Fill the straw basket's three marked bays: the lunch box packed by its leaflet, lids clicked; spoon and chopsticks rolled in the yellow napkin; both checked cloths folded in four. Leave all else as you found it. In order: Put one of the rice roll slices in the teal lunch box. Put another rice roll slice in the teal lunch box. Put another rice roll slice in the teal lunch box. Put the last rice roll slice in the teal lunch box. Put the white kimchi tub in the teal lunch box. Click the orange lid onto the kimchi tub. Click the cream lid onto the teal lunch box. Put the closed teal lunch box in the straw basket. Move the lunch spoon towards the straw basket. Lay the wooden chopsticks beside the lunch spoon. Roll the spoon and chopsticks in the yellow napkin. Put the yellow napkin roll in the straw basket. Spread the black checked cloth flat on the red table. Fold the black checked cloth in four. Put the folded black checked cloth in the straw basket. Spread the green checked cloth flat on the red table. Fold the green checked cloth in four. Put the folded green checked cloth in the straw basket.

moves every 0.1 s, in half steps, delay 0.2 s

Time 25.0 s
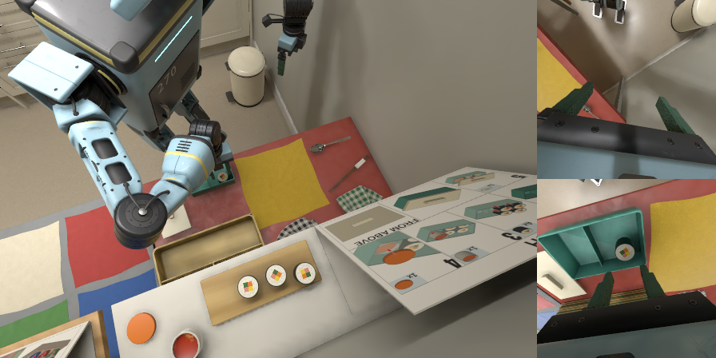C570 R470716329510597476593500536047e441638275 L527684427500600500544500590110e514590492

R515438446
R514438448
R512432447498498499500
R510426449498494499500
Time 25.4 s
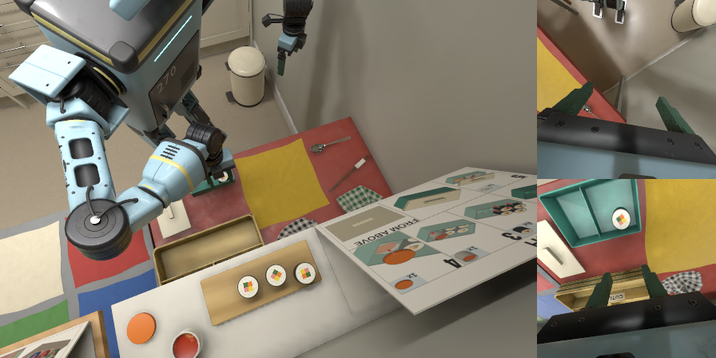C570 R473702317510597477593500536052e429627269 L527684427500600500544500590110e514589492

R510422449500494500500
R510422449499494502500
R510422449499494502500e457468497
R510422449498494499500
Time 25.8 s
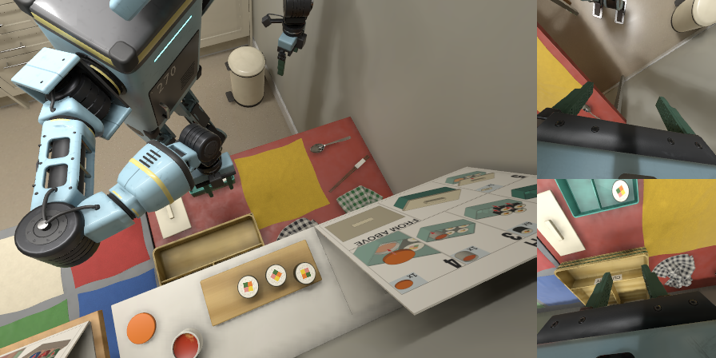C570 R475685305511597477592499540052e416620265 L527684427500600500544500590110e514589492

R510422449498494499500
R510424449500492500500
R510426449500492500500
R508430448498494499500
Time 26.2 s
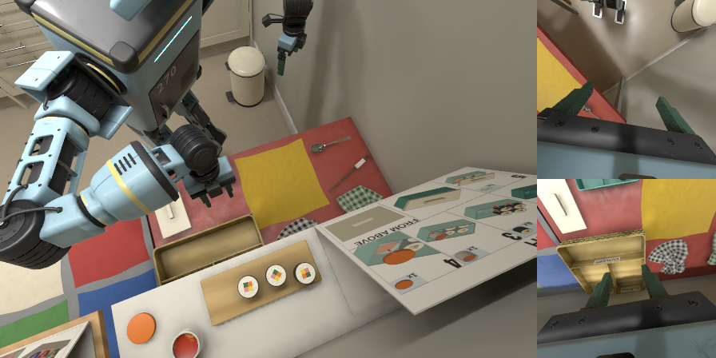C570 R477668294512597477589500545052e407614265 L527684427500600500544500590110e514589492

R510430449497494501500
R510430449500494500500e491480503
R509430450500494500500e492478506
R508430448500494500500
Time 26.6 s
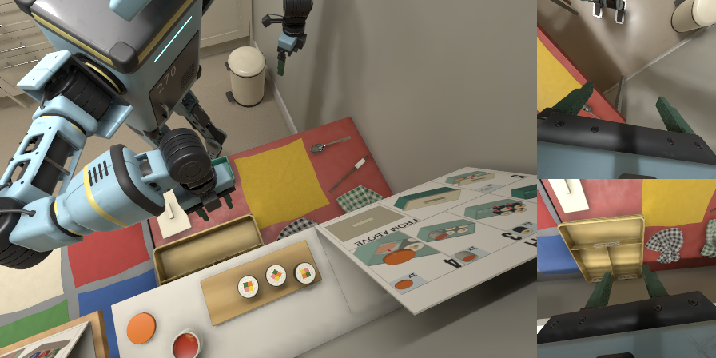C570 R479652283513597478587500550052e402612265 L527684427500600500544500590110e514589492

R510432449498494499500
R512436449498494499500
R523456446498494499500
R535482442499496502500
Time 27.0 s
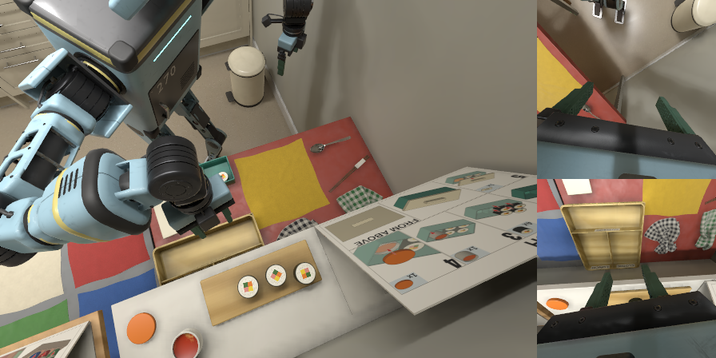C570 R481636271514597479584500554052e401608266 L527684427500600500544500590110e514589492

R542494440499496502500
R542492440498496499500
R539492441498496499500e533490508
R539494443498496499500e536488511
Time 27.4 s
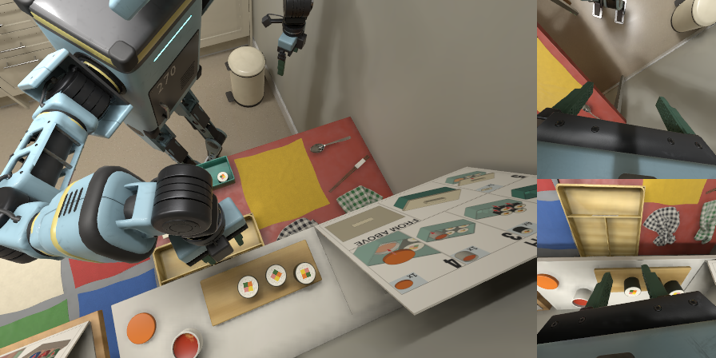C570 R488631258514597479582500557052e407606267 L527684427500600500544500590110e514589492

R533502454
R525512466
R522514471
R518512474
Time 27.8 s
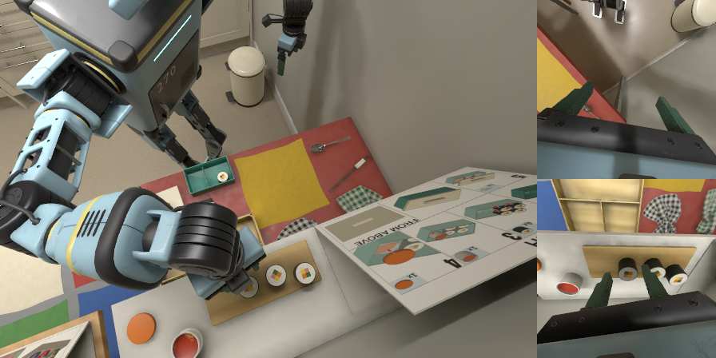C570 R496631247515597479581500559052e415604269 L527684427500600500544500590110e514589492

R514508483
hold
hold
hold
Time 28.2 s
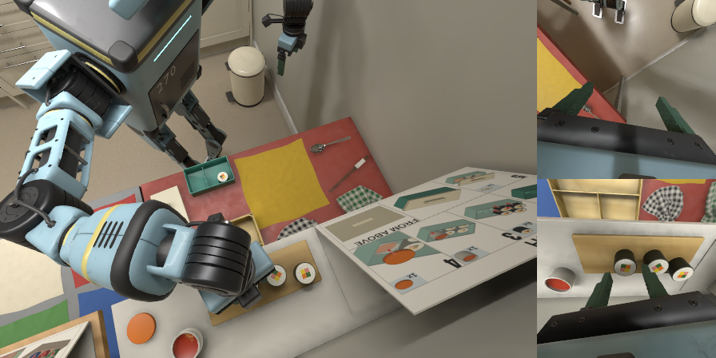C570 R499633243515597479581500559052e419605270 L527684427500600500544500590110e514589492

R499508497
R500518494
R502518494
R501514498
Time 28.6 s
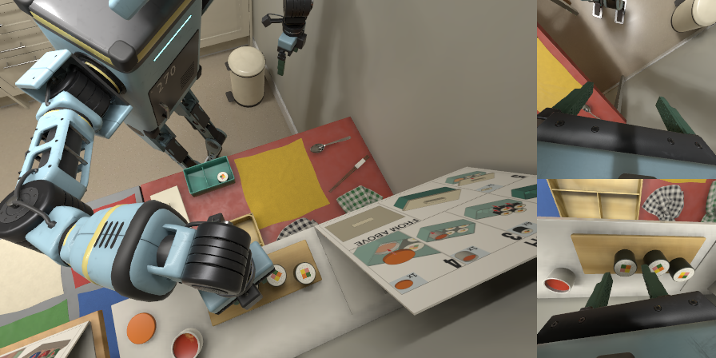C570 R499634242515597479581500559052e419605270 L527684427500600500544500590110e514589492

R500514500
R500514500
R500508500
hold
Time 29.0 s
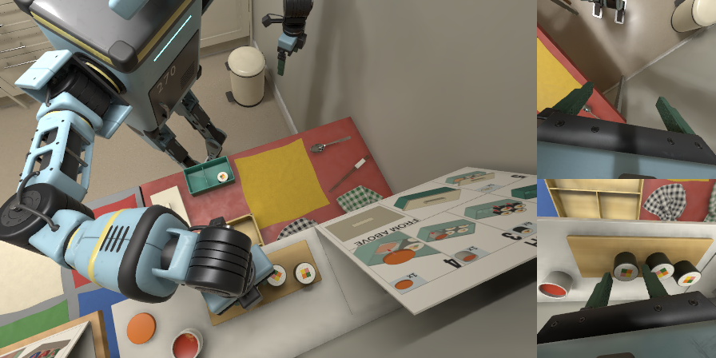C570 R499638242515597479581500559052e419607269 L527684427500600500544500590110e514589492

hold
R499500502501500498497
hold
R500500500500500500497
hold
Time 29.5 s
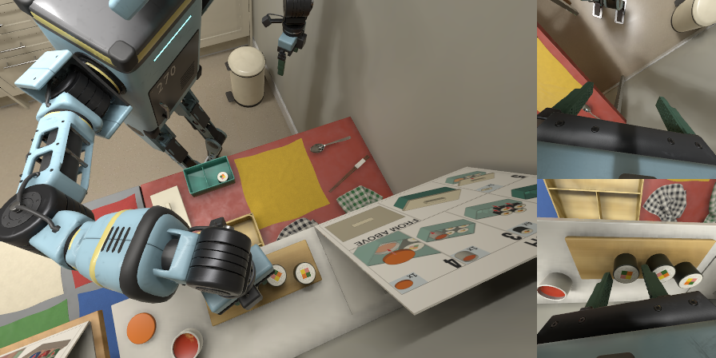C570 R499639242515597479581500559049e418607269 L527684427500600500544500590110e514589492

R500500500500498500497
hold
R500500500500500500497
hold
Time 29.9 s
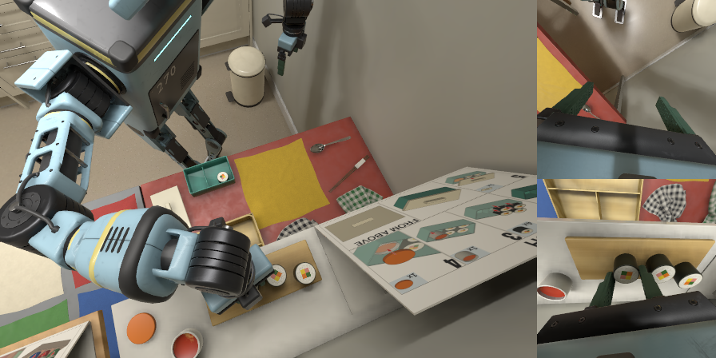C570 R499639242516597479581500559043e418607269 L527684427500600500544500590110e514589492

hold
hold
R500494500
R497488501500500500497
R497484503500500500496
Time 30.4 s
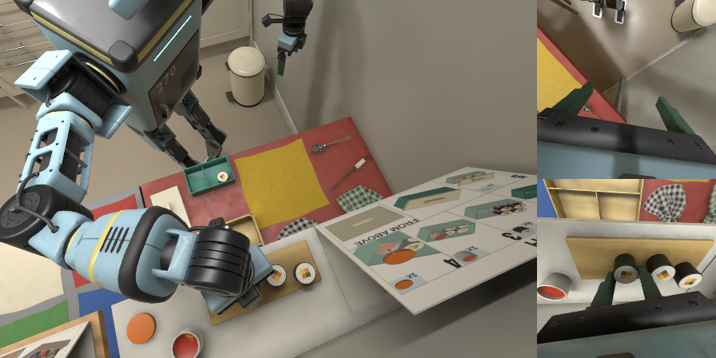C570 R499639242516597479581500559040e418607269 L527684427500600500544500590110e514589492

R496486505500500500509
R489490515500500500497
R480492523500500500496
R477492528500500500509
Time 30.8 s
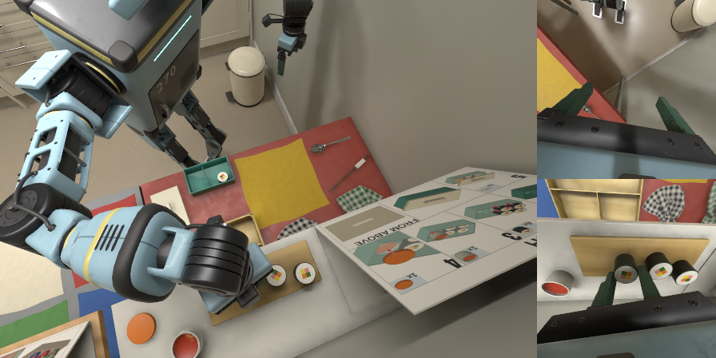C570 R498636243516597479581500559038e418606269 L527684427500600500544500590110e514589492

R477492528502500501497
R478492529
R475494532500502500509
R468502551500506500500e466498494
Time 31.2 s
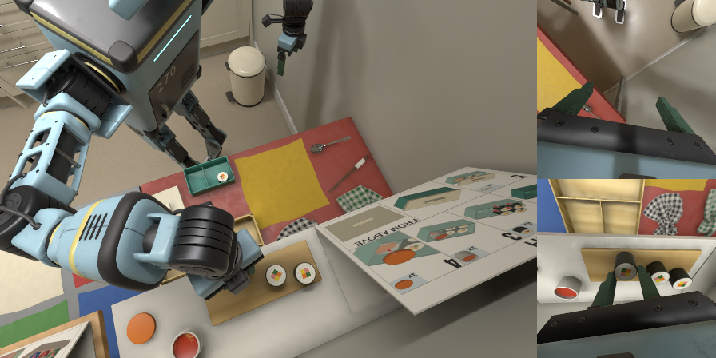C570 R494634248516597479581500559038e413606268 L527684427500600500544500590110e514589492

R458510567500508500497e463502493
R456516574502510501509e464506493
R458522575502512501500e470506495 Le499498497
R469542566501510503509
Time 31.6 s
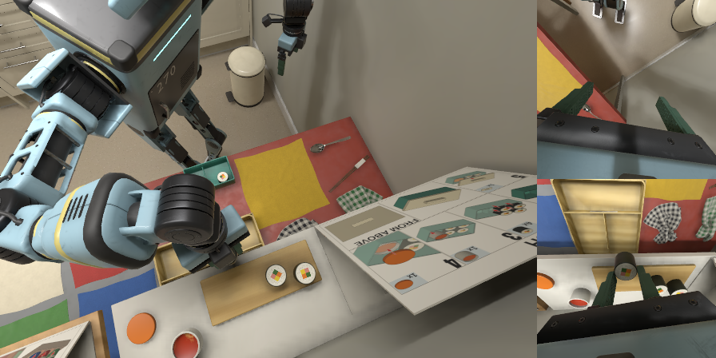C570 R487634259515596478583500556037e406607267 L527684427500600499544500590110e514589492

R483570555501508503500
R492576552502506501500
R493580550502506501500
R491580550500506500500
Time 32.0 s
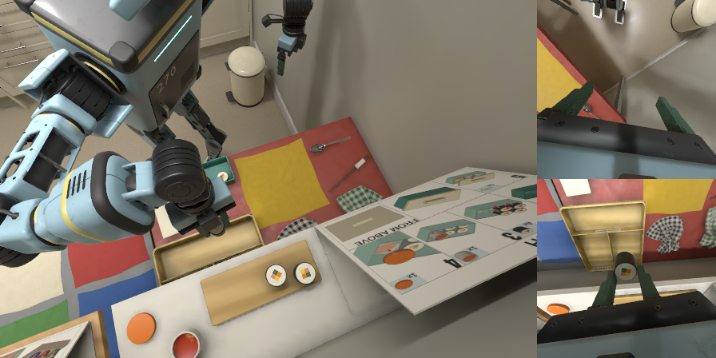C570 R480644274513596477587500550037e401610266 L527684427500600500544500590110e514589492

R490578551500506500500e509514497
R490578551502506501500e513512498
R490576551502506501500e520516498
R492570554501506498500e525514499
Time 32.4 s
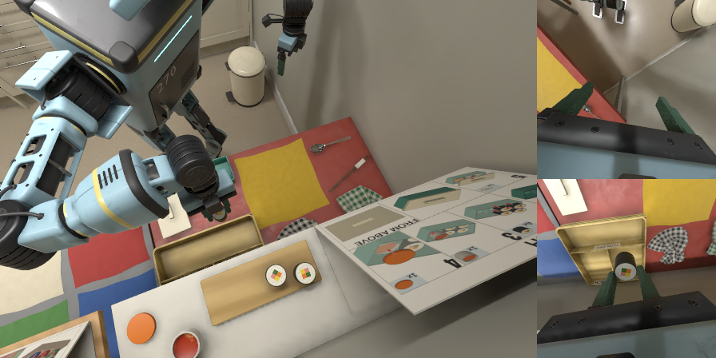C570 R478662285512596476589500545037e403614264 L527684427500600500544500590110e514589491

R491564556500504500500e533510502
R489558555500504500500
R490560553
R490562553502504501500
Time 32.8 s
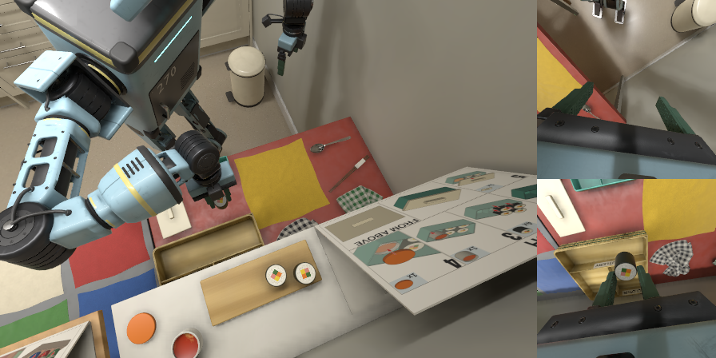C570 R477677297511597476591500542037e409617265 L527684427500600500544500590110e514589492

R490560553
R491558556500502500500
R491558556501504498500
R490560553e557526520
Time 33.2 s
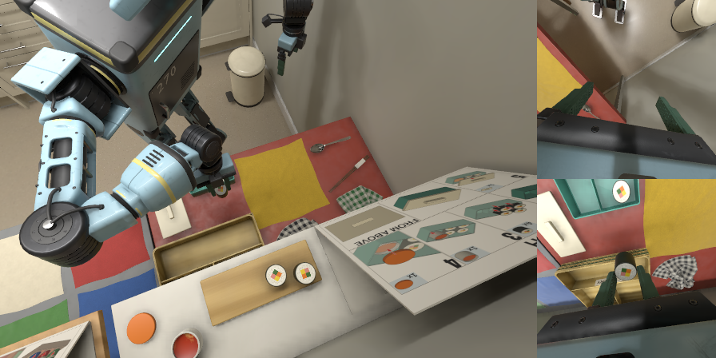C570 R474691309510597476592500539037e419621266 L527684427500600500544500590110e514589491

R488558553500504500500
R487544550
R487530548
R486524546
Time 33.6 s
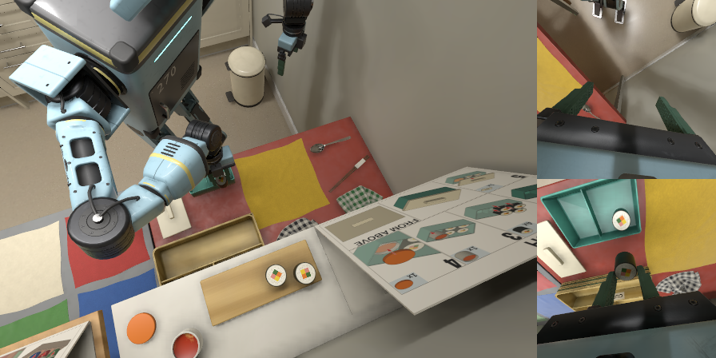C570 R472704321510596475593500536037e432627270 L527684427500600500544500590110e514589492

R485524543
R484526545502500501500
R486526546
R486524546
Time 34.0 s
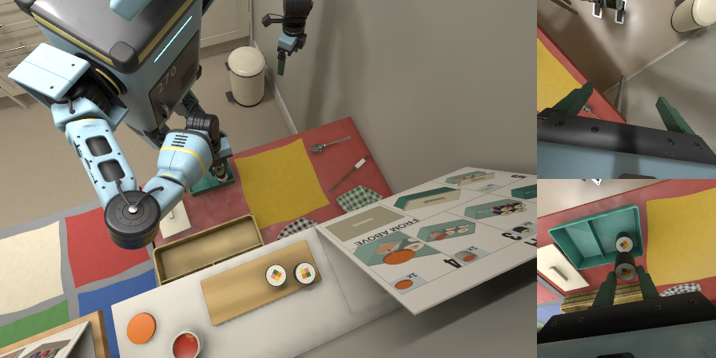C570 R469711331510596475593500536037e442633275 L527684427500600500544500590110e514589492

R485522541
R490514526
hold
hold
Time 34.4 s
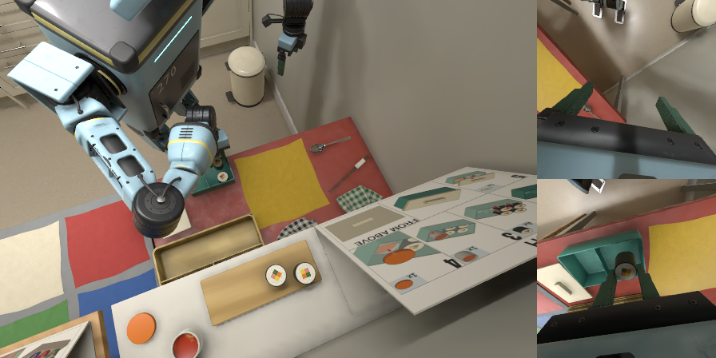C570 R466716341509597476593500536037e450639282 L527684427500600500544500590110e514589492

hold
hold
R502510501
R500518500
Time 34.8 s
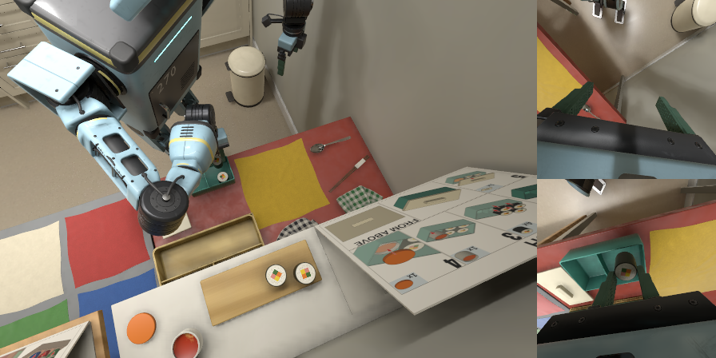C570 R466717342510597476593500536037e451640283 L527684427500600500544500590110e514589492

R500522500
R500522500
R500522500
R500520500e505506506
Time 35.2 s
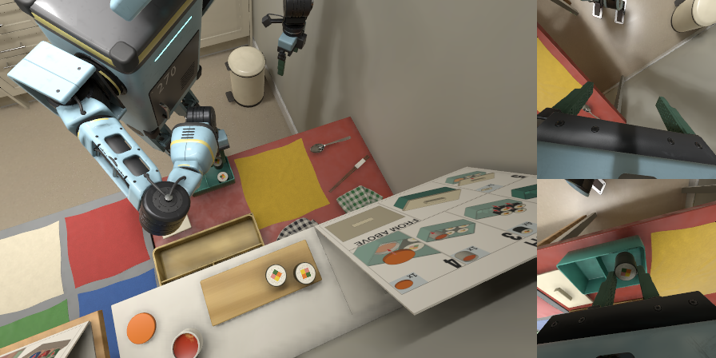C570 R466720342509597476593500536037e451642283 L527684427500600500544500590110e514589492

R500520500
R500522500
R500522500
R500522500
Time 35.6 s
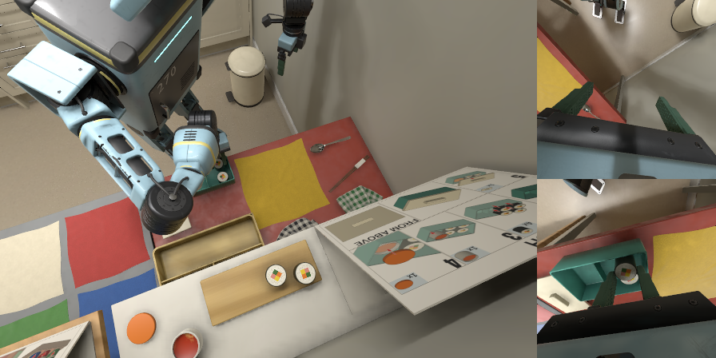C570 R466725342510597476593500536037e452645284 L527684427500600500544500590110e514589492

R500522500
R500520500
R500512500
R500504500
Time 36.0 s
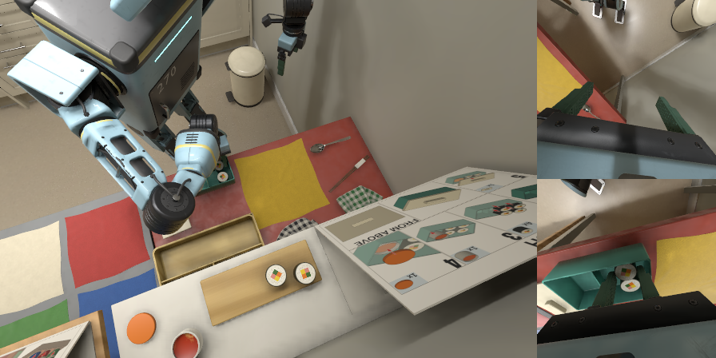C570 R466730342510597476593500536037e452648284 L527684427500600500544500590110e514589492

hold
hold
R500500500500500500510
R500500500500500500508
hold
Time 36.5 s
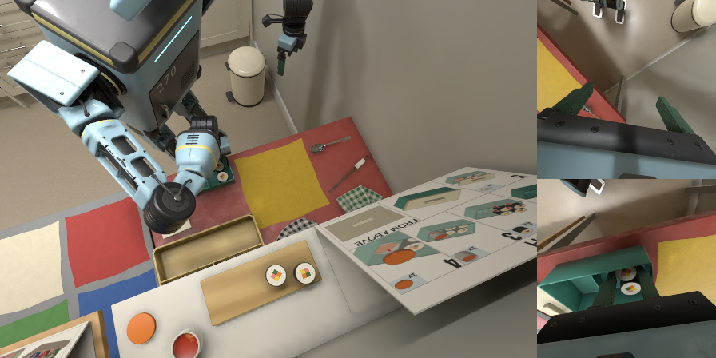C570 R466731342510597476593500536037e452649285 L527684427500600500544500590110e514589492

hold
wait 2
R500490500
R500482500
R499480497
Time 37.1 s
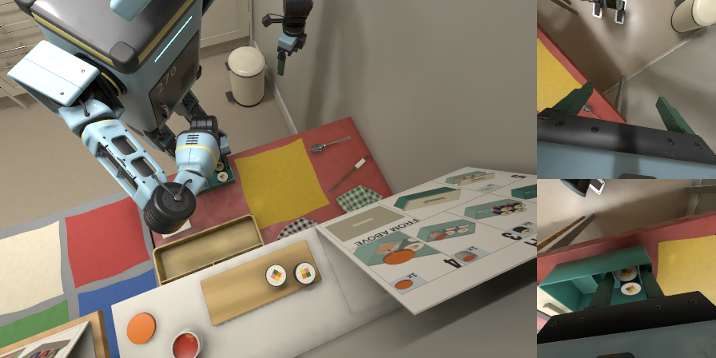C570 R466731342510597476593500536045e452649285 L527684427500600500544500590110e514589492

R497484497500500500497
R494488492505500504500
R491492487513500506497
R490496486515500507500
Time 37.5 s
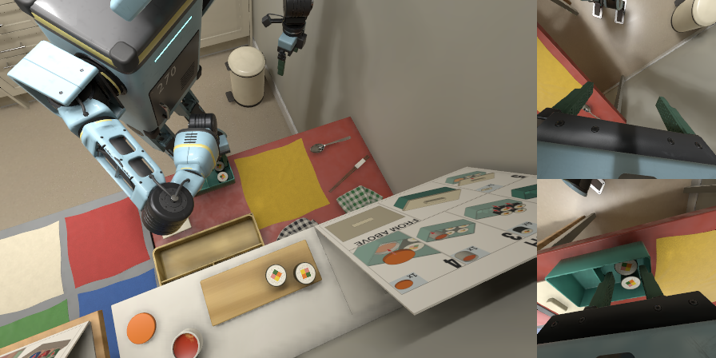C570 R466728342510597476593500536042e451647284 L527684427500600500544500590110e514589492

R488496486515500505497
R488498486515500505500
R488500486517500507497
R486502485517500507500
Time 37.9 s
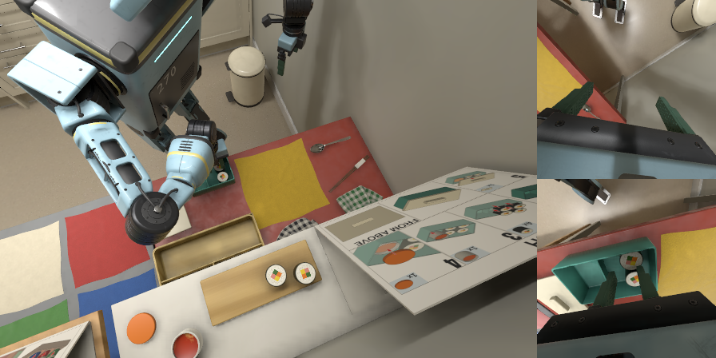C570 R463726339505599486593500536036e443644277 L527684427500600500544500590110e514589492

R488502486515500505497
R492502491510500503500
R499500497504500501497
hold
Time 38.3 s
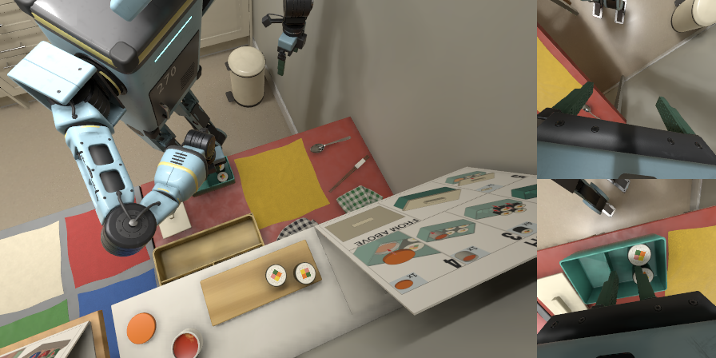C570 R460726336501600499593500536030e432643271 L527684427500600500544500590110e514589492

R500500500500500500497
hold
R500500500499500502497
hold
